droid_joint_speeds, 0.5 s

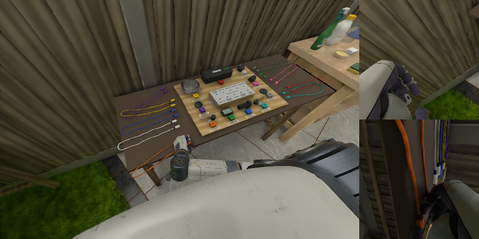R joints 6 28 -63 111 -41 -95 32, 389 -192 802, 18 -74 -65, 97 23 0, 10, tips 17 29 107, 18 65 108, 6 43 74, -10 40 66, -22 39 60. L joints -19 63 51 125 73 -92 12, 390 469 1136, 0 0 -100, -100 1 0, 10, tips 17 -29 107, 18 -65 108, 6 -43 74, -10 -40 66, -21 -40 59. Torso joints 773. Base. Head -22 55. Camera 117 -27 1474, 53 -22 -82, -38 -93 0

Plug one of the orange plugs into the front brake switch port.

[0.00, 0.00, 0.00, 0.00, 0.00, 0.00, 0.00, 0.97, 0.000, 0.011, -0.001, 0.002, -0.012, 0.001, 0.000, 0.000, 0.000, 0.000, 0.000, 0.000, 0.000, 0.000, 0.000, 0.00, 0.00, 0.00, 0.00, 0.00, 0.00, 0.00, 0.90, 0.000, 0.000, 0.000, 0.000, 0.000, 0.000, 0.000, 0.000, 0.000, 0.000, 0.000, 0.000, 0.000, 0.000, 0.000, 0.000, 0.000, 0.000, 0.000, 0.00, 0.00]
